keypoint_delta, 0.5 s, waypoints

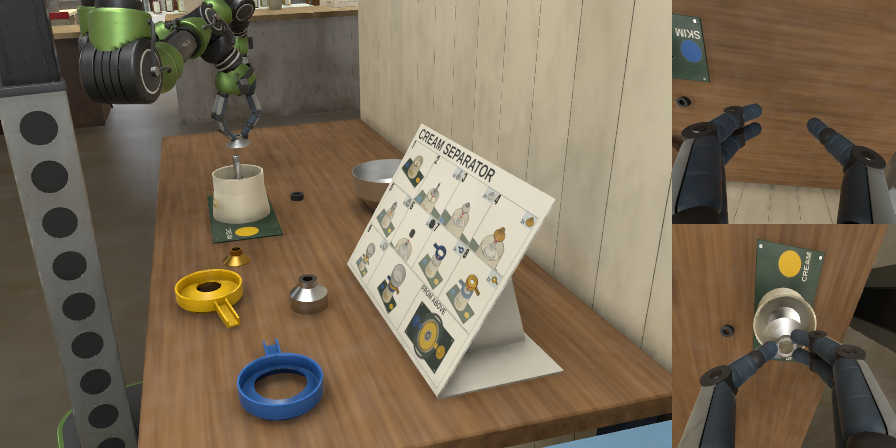R -231 346 1369, -5 100 -3, -89 -6 -45, 14, tips 0 -16 144, 12 16 146, -12 16 146. L -273 313 1739, 0 100 0, -26 0 97, 50, tips 0 34 145, 12 -32 147, -12 -32 147. Base. Camera 545, -1 39 92, 100 4 0

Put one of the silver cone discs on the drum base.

R491530504486500494511501505t500509496i500492497m500492497 L500500500499500504502500496t500500500i500499500m500499500 B500500500
